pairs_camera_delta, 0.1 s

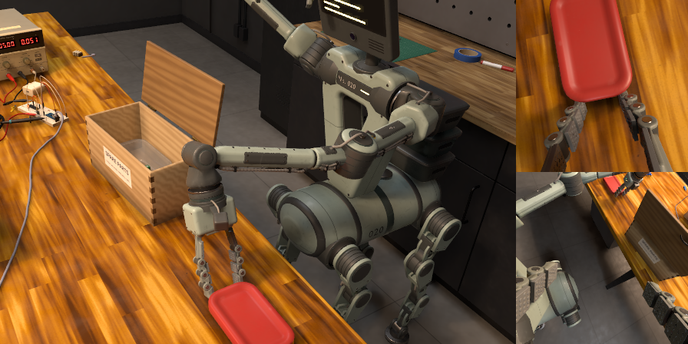R 64 -422 1367, -10 99 -12, -99 -10 0, 116. L -65 206 1016, 16 96 24, -84 26 -48, 49. Camera 752, 5 -84 -54

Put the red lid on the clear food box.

R: position x=+0 y=+0 z=+0 | L: position x=+0 y=-18 z=-10 rotation rx=-0.1 ry=+0.8 rz=+0.6 grip=-10
